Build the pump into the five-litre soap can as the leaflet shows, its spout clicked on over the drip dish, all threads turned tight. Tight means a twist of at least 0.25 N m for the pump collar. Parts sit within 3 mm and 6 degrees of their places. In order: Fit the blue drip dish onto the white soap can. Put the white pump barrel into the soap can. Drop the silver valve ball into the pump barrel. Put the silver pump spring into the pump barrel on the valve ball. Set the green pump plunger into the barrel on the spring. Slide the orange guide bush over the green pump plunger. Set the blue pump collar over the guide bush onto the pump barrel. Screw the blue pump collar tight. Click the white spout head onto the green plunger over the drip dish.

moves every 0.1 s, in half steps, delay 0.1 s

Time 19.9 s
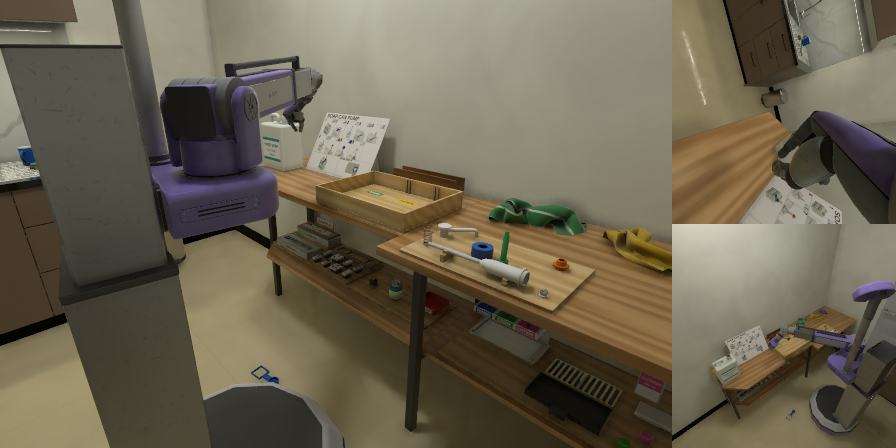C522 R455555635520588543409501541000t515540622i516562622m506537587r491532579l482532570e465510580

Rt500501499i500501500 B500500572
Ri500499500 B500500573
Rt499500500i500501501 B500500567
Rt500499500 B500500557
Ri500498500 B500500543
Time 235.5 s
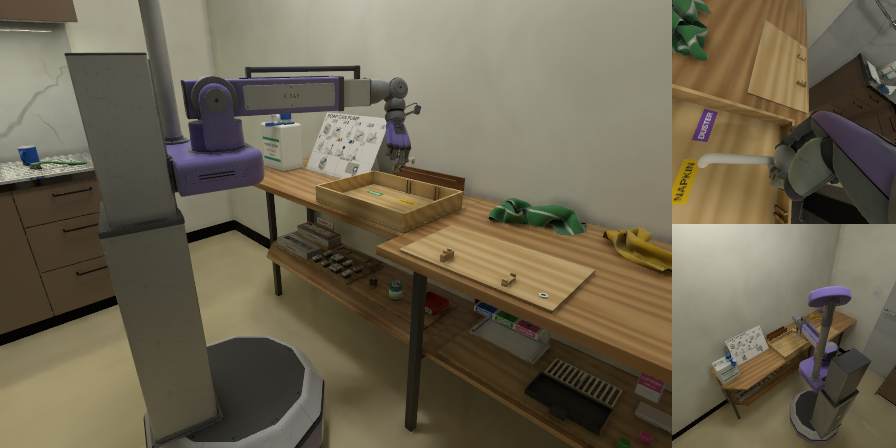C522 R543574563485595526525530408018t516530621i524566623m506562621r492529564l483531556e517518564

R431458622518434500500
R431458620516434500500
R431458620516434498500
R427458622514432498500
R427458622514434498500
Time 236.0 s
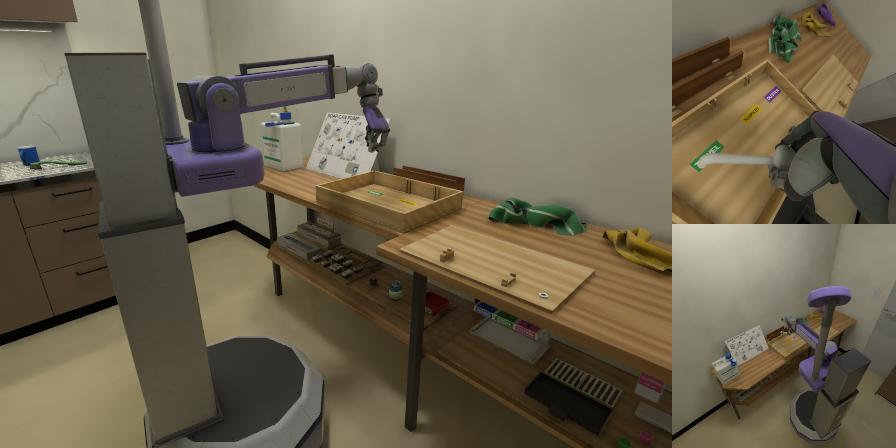C522 R525564593471592525570539440018t516530621i524566623m506562621r492529564l483531556e498509580

R427458620514434498500
R427456620514434496500
R425456620512434496500
R427456618512436496500
R425458622512436494500
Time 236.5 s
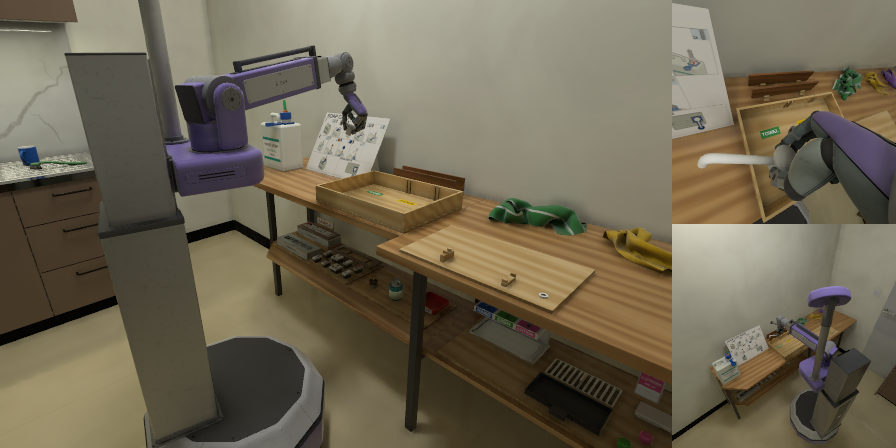C522 R507554623462591514592539491018t516530621i524566623m506562621r492529564l483531556e483501596

R423456620512438494500
R421456620512438494500
R421456618512438494500
R423456618514440492500t501514495
R421454618514440492500
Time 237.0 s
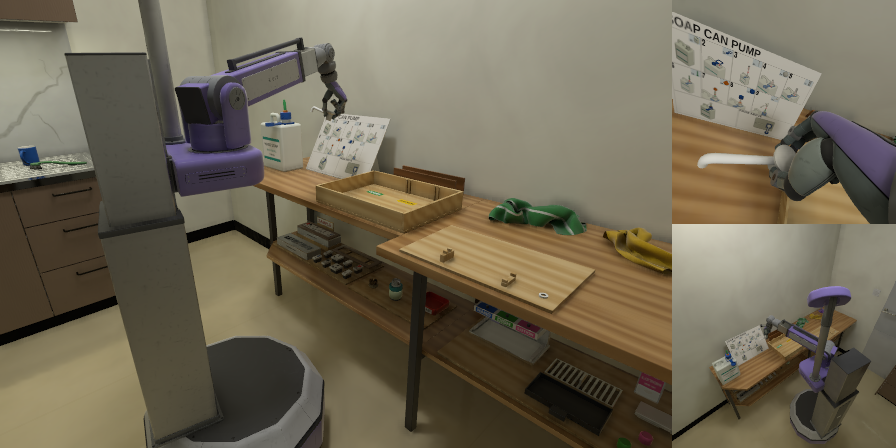C522 R488544653464593501584532543018t516530621i524566623m506562621r492529564l483531556e471494616

R419454616512442490500
R419454616512442490500
R419454618514444490500
R421456616514444490500
R419456616514446488500
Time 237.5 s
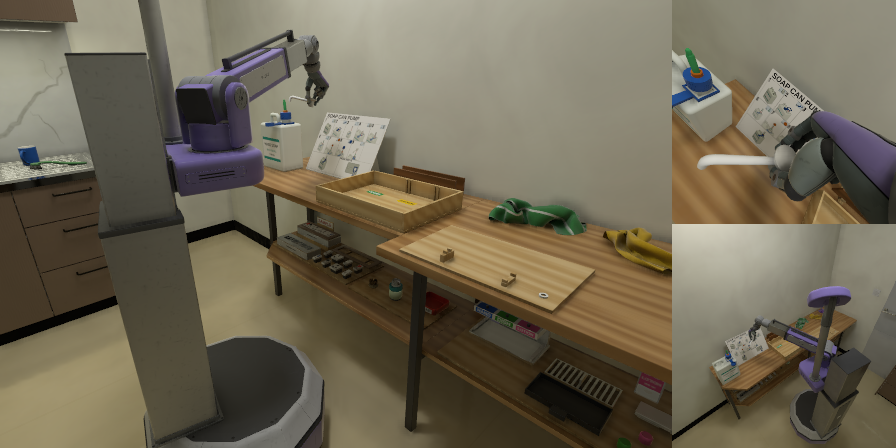C522 R468533682474596494555520581018t515530621i524565623m506562621r492529564l483531556e460486637

R419456614514448488500
R419456614516450488500
R421466612514450488500
R421478612514452488500
R429498604510456490500
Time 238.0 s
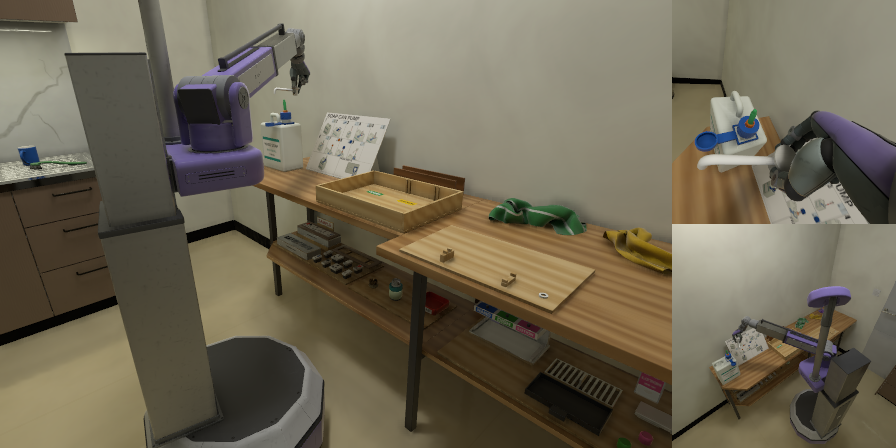C522 R448523710488599495515506599018t515530621i524565623m506562621r492529564l483531556e449478661

R435514594508462492500
R452522572506472494500
R468520548504480496500
R484512526502488498500
R492506512t501508498i499494499m500498499
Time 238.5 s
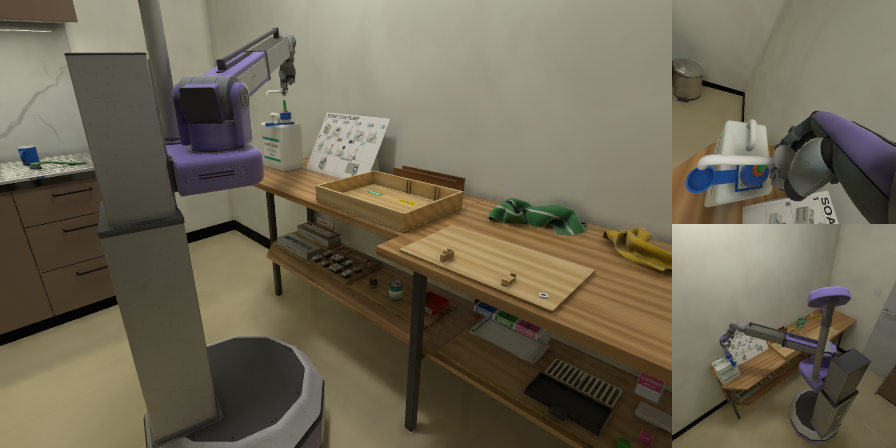C522 R435526731496600498486501599018t515530621i524565623m506562621r492529564l483531556e441481680

hold
hold
Rt501509498
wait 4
R502496496
hold
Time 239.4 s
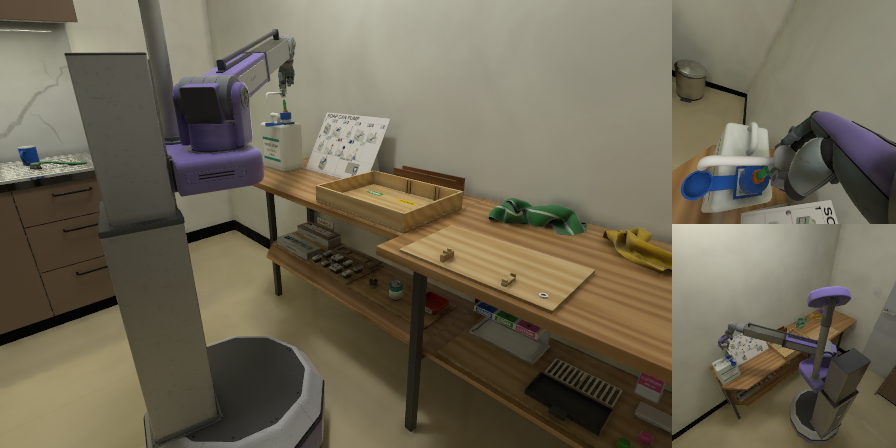C522 R434527733496600498484501599019t515529622i524566623m506562621r492529564l483531556e440482682

hold
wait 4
R500500496
R500504496
R500510496
R500514498498500498500
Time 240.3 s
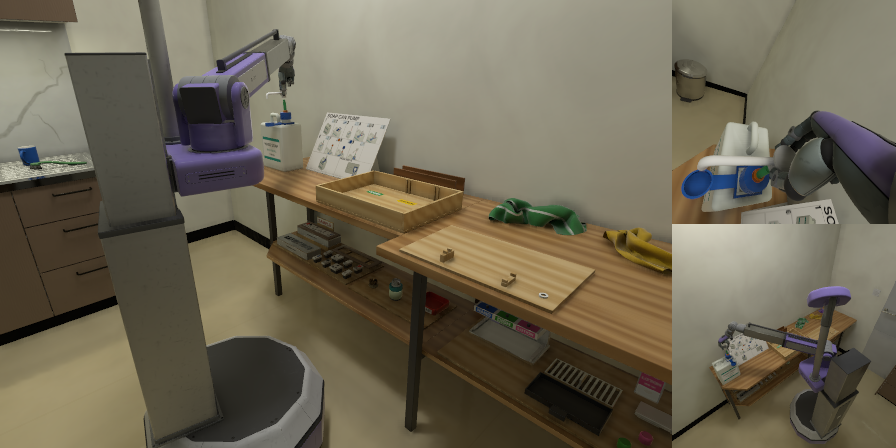C522 R434527733496600498484501599019t515529622i524566623m506562621r492529564l483531556e440482682

R500516498
R500514498
R502508496
hold
hold
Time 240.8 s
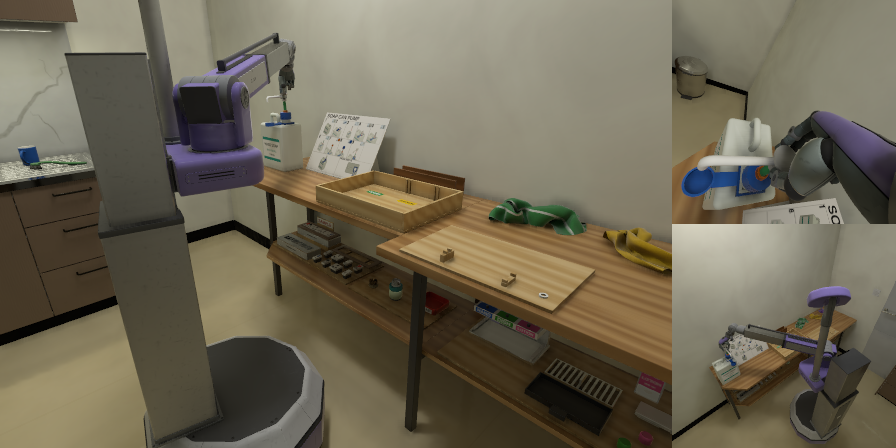C522 R434531733497600497484502599019t515529622i524566623m506562621r492529564l483531556e440485682

R500498498
hold
hold
R504498500498500500500t503519493i498488497m499493497r499501500l501500503
R506498500t505532485i497481494m499486494
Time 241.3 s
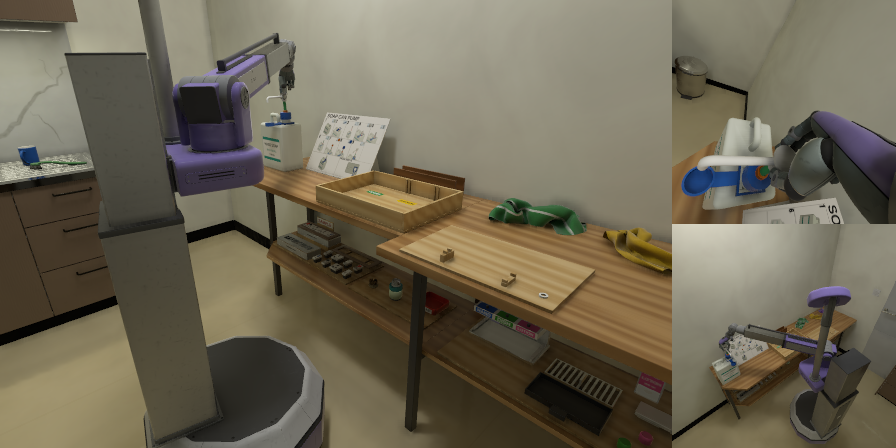C522 R434531733497600497484502599019t515530622i524566623m506562621r492529564l483531556e440485682

R506500500t506536482i497479493m499484493l501500502
R502500498i497478493m499484493r500500498l501500500
R500504498t505536482
R500508498
R500514498t505538479i498477492m501485492
